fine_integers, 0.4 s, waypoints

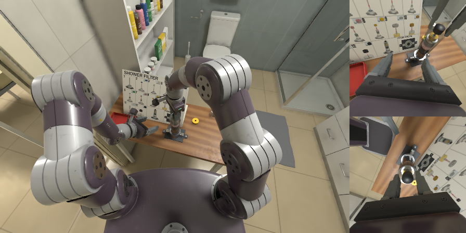R 427 -2 220, 0 -1 -100, 88 47 0, 41. L 394 128 186, 60 -51 -61, -65 -76 0, 78. Base. Head 0 56. Camera 13 1 820, 56 0 -83, 0 -100 0
42681,-159,22047,16147,26898,-53,4084,39397,12797,18573,24147,-9017,11848,7800,0,0,0,-17,9777

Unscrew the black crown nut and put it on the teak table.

42689,-100,22061,22450,21962,11,84,39421,12808,18562,24148,-9016,11845,7800,-1,0,0,-7,9762
